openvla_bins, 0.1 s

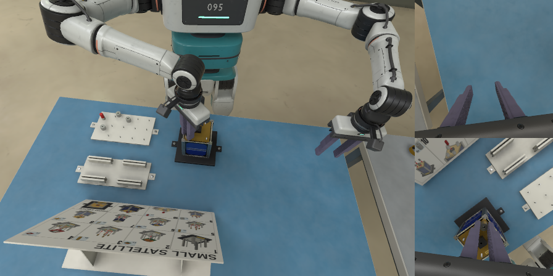R -63 -16 713, -8 51 86, -64 -68 34, 17. L 399 46 729, -8 51 86, -99 -11 -3, 52. Base. Camera 1603, 8 -51 -86

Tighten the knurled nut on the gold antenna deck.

128 128 128 125 149 163 0 128 128 128 128 128 128 103 128 128 128
